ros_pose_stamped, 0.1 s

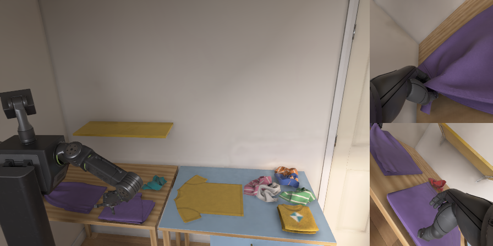R 238 -271 892, 17 4 -98, 96 21 18, 57, tips 13 4 104, 18 74 106, 4 74 105, -11 75 102, -23 76 91. L 454 345 816, 5 1 -100, -99 -13 -5, 5, tips 14 -34 104, 18 -51 105, 3 -51 105, -11 -45 102, -23 -45 92. Base. Camera -989 -876 1906, 93 12 -36, 11 -99 -5
right_pose: {position: {x: 0.2383, y: -0.2706, z: 0.8919}, orientation: {x: 0.624, y: 0.776, z: 0.070, w: 0.056}}
right_gripper: {position: 0.0573}
right_thumb: {thumb_x: 0.0127, thumb_y: 0.0043, thumb_z: 0.1044}
right_index: {index_x: 0.0176, index_y: 0.0744, index_z: 0.1055}
right_middle: {middle_x: 0.0037, middle_y: 0.0741, middle_z: 0.1049}
right_ring: {ring_x: -0.0109, ring_y: 0.0748, ring_z: 0.1021}
right_little: {little_x: -0.0233, little_y: 0.0764, little_z: 0.0912}
left_pose: {position: {x: 0.4536, y: 0.3448, z: 0.8156}, orientation: {x: -0.751, y: 0.660, z: -0.015, w: 0.023}}
left_gripper: {position: 0.0049}
left_thumb: {thumb_x: 0.0135, thumb_y: -0.0337, thumb_z: 0.1041}
left_index: {index_x: 0.0178, index_y: -0.0511, index_z: 0.1048}
left_middle: {middle_x: 0.0031, middle_y: -0.0514, middle_z: 0.1046}
left_ring: {ring_x: -0.0110, ring_y: -0.0450, ring_z: 0.1017}
left_little: {little_x: -0.0229, little_y: -0.0455, little_z: 0.0917}
base: {forward: 0.0000, left: 0.0000, turn_left: 0.000}

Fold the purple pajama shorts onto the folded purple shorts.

right_pose: {position: {x: 0.2386, y: -0.2701, z: 0.8921}, orientation: {x: 0.624, y: 0.776, z: 0.069, w: 0.056}}
right_gripper: {position: 0.0576}
right_thumb: {thumb_x: 0.0128, thumb_y: 0.0041, thumb_z: 0.1044}
right_index: {index_x: 0.0175, index_y: 0.0748, index_z: 0.1055}
right_middle: {middle_x: 0.0037, middle_y: 0.0743, middle_z: 0.1050}
right_ring: {ring_x: -0.0109, ring_y: 0.0749, ring_z: 0.1021}
right_little: {little_x: -0.0233, little_y: 0.0765, little_z: 0.0908}
left_pose: {position: {x: 0.4533, y: 0.3422, z: 0.8205}, orientation: {x: -0.756, y: 0.653, z: -0.018, w: 0.021}}
left_gripper: {position: 0.0000}
left_thumb: {thumb_x: 0.0185, thumb_y: -0.0688, thumb_z: 0.0821}
left_index: {index_x: 0.0165, index_y: -0.0314, index_z: 0.0961}
left_middle: {middle_x: 0.0042, middle_y: -0.0427, middle_z: 0.1002}
left_ring: {ring_x: -0.0110, ring_y: -0.0478, ring_z: 0.1017}
left_little: {little_x: -0.0228, little_y: -0.0490, little_z: 0.0918}
